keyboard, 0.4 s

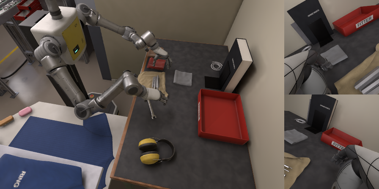R 70 798 594, 10 97 23, 99 -8 -10, 98, tips 9 -5 134, 25 108 135, 7 109 135, -11 109 131. L 135 823 921, -2 99 -13, -98 0 18, 95, tips 10 4 134, 24 -106 137, 6 -108 135, -11 -108 131. Base. Camera 1820, -1 78 62, 100 1 0

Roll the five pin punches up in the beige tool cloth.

R> d11 f4 w15 k1 q1 j1 x31 thumb 3 13 0 index 0 -15 0 middle 0 -13 0 ring 0 -14 0 L> d2 w4 x31 thumb 2 -14 0 index 1 12 0 middle 0 13 0 ring 0 14 0
